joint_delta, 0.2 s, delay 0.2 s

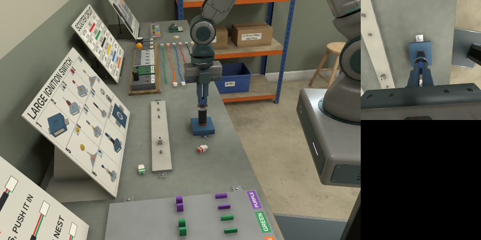R joints 25 29 20 122 -18 33 -96, 476 -60 111, 0 0 -100, -97 -25 0, 6. Torso joints 563. Base. Camera 404 759 567, 15 -83 -54, -99 -15 -4

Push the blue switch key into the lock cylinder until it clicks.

R507501505498508504495513 B500500500
